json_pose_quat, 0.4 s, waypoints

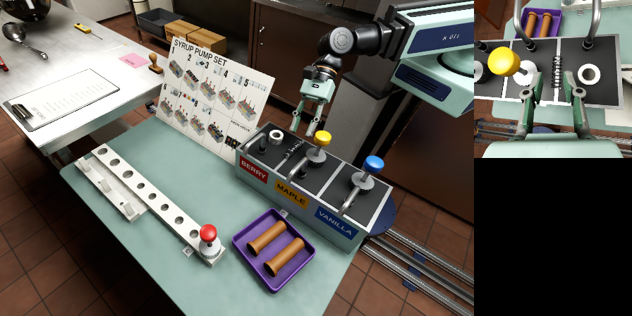R -20 -578 189, 38 -59 -71, -90 -41 -14, 33. Base. Camera 323 -987 634, -57 35 -75, 50 86 2
{"arm": {"position": [-0.020, -0.578, 0.189], "rotation": [0.150, 0.763, -0.522, 0.350], "gripper": 0.033}, "base": [0.000, 0.000, 0.000]}

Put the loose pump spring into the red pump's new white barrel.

{"arm": {"position": [-0.017, -0.584, 0.146], "rotation": [0.149, 0.764, -0.523, 0.347]}}
